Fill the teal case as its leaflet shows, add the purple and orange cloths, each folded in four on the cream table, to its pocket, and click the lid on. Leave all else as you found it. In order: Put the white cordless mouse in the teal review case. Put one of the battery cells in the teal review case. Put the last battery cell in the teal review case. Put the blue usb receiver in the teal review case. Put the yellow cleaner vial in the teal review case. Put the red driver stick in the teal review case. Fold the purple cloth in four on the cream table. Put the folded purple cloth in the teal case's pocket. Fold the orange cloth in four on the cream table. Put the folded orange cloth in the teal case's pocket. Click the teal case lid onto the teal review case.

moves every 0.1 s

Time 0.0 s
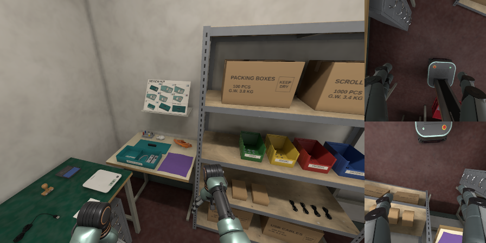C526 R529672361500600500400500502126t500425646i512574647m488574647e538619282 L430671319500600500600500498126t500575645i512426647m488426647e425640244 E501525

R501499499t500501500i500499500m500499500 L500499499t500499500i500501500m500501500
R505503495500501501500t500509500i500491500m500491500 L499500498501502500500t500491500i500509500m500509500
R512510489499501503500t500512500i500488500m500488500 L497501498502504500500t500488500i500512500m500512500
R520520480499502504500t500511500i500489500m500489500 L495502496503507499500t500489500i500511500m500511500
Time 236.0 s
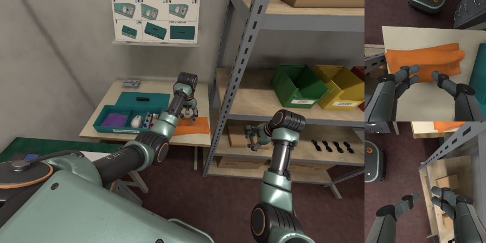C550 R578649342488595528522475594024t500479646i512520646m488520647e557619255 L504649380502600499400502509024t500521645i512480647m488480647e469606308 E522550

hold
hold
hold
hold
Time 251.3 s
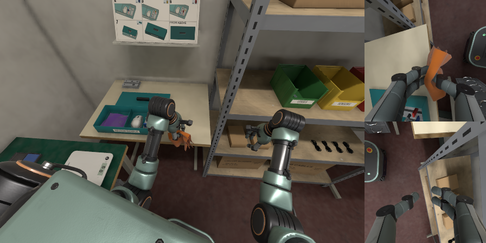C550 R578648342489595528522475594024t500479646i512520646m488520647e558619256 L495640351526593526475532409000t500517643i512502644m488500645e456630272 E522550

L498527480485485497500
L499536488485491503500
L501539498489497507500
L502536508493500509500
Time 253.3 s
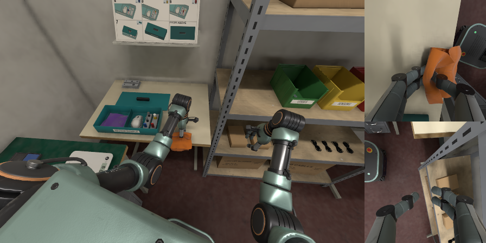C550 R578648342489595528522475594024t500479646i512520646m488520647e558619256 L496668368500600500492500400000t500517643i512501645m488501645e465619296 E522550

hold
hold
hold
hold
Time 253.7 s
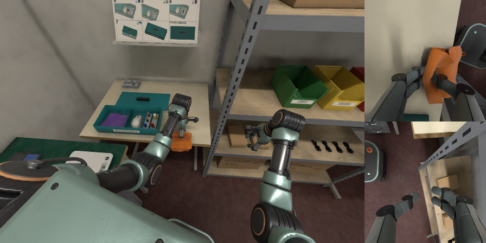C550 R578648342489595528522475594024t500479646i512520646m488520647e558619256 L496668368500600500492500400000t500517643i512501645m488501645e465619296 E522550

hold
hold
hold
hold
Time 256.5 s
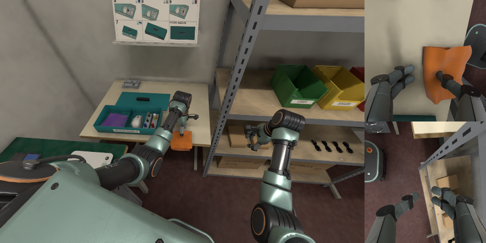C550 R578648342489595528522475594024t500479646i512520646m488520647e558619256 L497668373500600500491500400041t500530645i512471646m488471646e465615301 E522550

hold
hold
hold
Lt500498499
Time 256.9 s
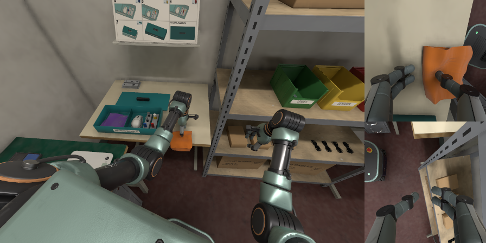C550 R578648342489595528522475594024t500479646i512520646m488520647e558619256 L497668373500600500491500400040t500529646i512471646m488471646e465615301 E522550

hold
hold
L499502506
L500502514502500498500t500499500
L500502521
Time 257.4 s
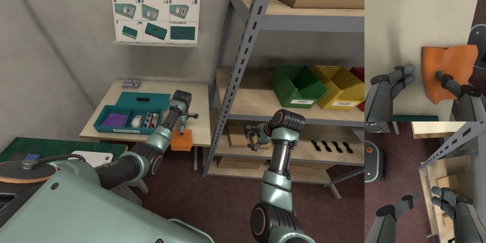C550 R578648342489595528522475594024t500479646i512520646m488520647e558619256 L497668376501600500491500400041t500529645i512471646m488471646e465614303 E522550

L500502523503500497500
L501502524503500497500
L501502524503500497500
L501502524503500497500
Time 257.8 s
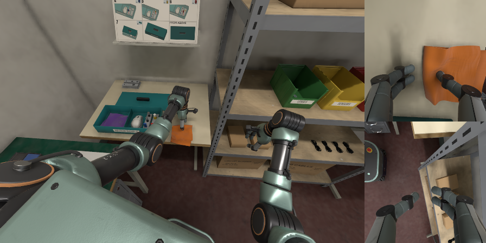C550 R578648342489595528522475594024t500479646i512520646m488520647e558619256 L498668386505600502491503400042t500530645i512471646m488471646e465607311 E522550

L501503524504500497500
L500503523504500497500t500497501
L500503522503500497500
L500504515
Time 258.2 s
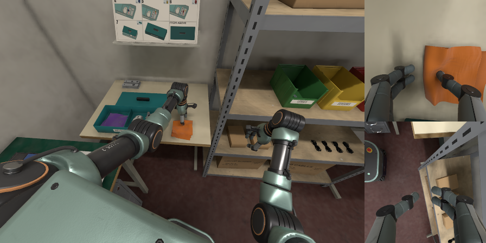C550 R578648343489595528522475594024t500479646i512520646m488520647e558619256 L499667395509599505491506401043t500531646i512471646m488471646e466598319 E522550

L499504507
Lt500497500
hold
hold
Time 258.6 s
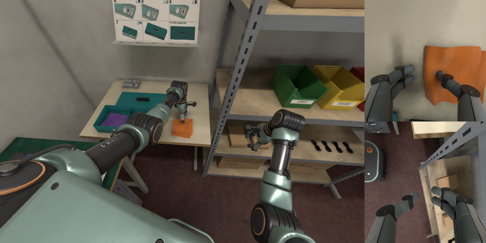C550 R578648342489595528522475594024t500479646i512520646m488520647e558619256 L499667397510599505492506401042t500530646i512471646m488471646e466595321 E522550

L499499498
L499492497t500497499
L500483495503500502500
L500476492505500504500t500501499
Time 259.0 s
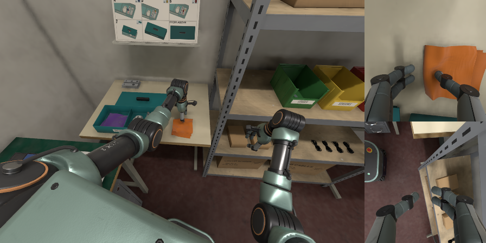C550 R578648342489596527522476594024t500479646i512520646m488520647e558619255 L499664396509599507492507401039t500527645i512471646m488471646e465599317 E522550

L500476489506499505500t500502500
L499479490505499506500t500502500
L500487493503499504500
L500493497
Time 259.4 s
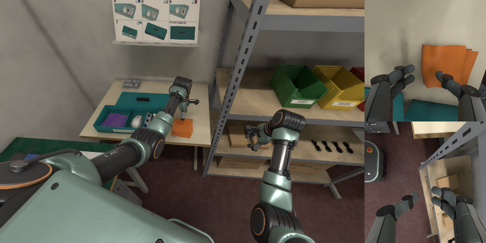C550 R578648342489595528522475594024t500479646i512520646m488520647e558619256 L499656393502599514492514401041t500529645i512471646m488471646e467605312 E522550

hold
hold
L499508502495498499500t500499500i500501500m500501500
L498517504490496497500
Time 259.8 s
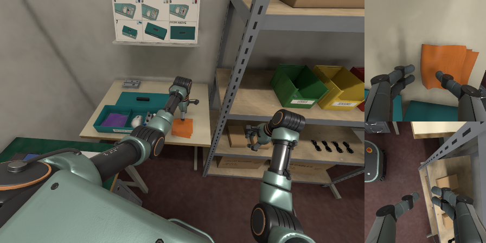C550 R578648342489595528522475594024t500479646i512520646m488520647e558619256 L499658393502599511493511401041t500529645i512471646m488471646e467603313 E522550

L498522504490496496500t500493498i500505499m500505499
L499523502494497497500t500499500i500500501m500501500
L499519499497499498500t500494499i500505500m500505499
L499513498t500501502i500501501m500500501
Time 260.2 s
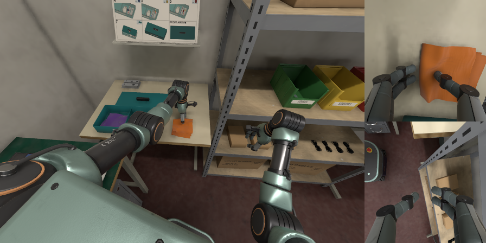C550 R578648342489595528522475594024t500479646i512520646m488520647e558619255 L498668394506600500497500400033t500525644i512474646m488475646e467594320 E522550

L499506498t500496499i500504499m500504499
Lt500502501i500499500m500499501
Lt500503501
hold
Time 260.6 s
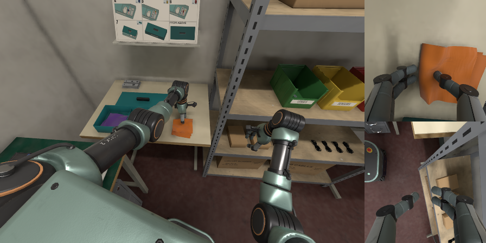C550 R578648342489595528522475594024t500479646i512520646m488520647e558619256 L498668395506600500497501400033t500525645i512475646m488475647e467591322 E522550

Lt500499501i500503500m500504500
L499503495t500497501m500505500
L499503493i500504501m500505500
L499503493t500496501i500504501m500505500
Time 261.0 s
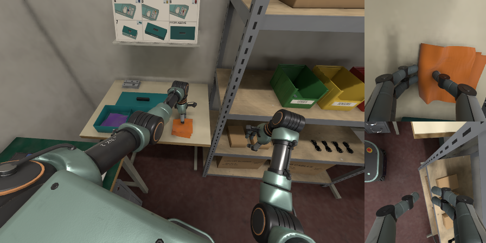C550 R578648342489595528522475594024t500479646i512520646m488520647e558619256 L498668394506600500497501400026t500522645i512478647m488479647e467594321 E522550

L500503494t500496500i500504500m500505500
L500503494t500496501i500506500m500505500
L499503494t500496501i500506500m500505500
L499503494t500497501i500505500m500505500
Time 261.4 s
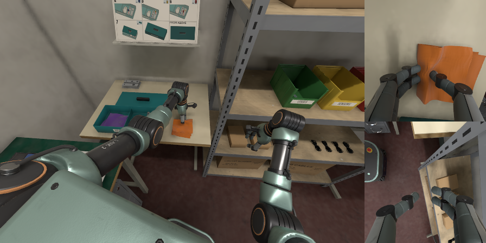C550 R578648342489595528522475594024t500479646i512520646m488520647e558619256 L498668393506600501497501400015t500516645i512484647m488484647e466597319 E522550

L499503495t500496501i500506500m500506500
L499503494t500496500i500506499m500506499
Lt500496500i500506499m500507499
L500504495t500495500i500506499m500507499
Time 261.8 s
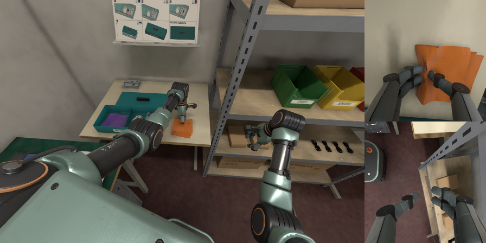C550 R578648342489595528522475594024t500479646i512520646m488520647e558619256 L498668392506600501497501400007t500513645i512488647m488489647e466599317 E522550

L500504495t500501500
L499504495t500501500i500501500m500506500
Lm500507499
Lm500504499
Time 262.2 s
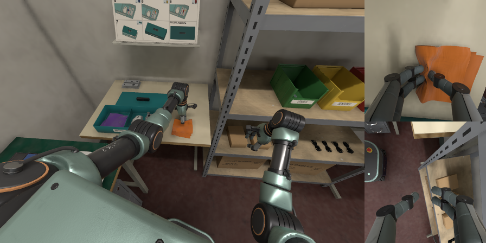C550 R578648342489595528522475594024t500479646i512520646m488520647e558619256 L498668392506600501497502400006t500513645i512489647m488492648e466600317 E522550

Lt500494498i500506498m500506497
Lt500488495i500510496m500510495
Lt500484493i500513494m500514493
hold
hold
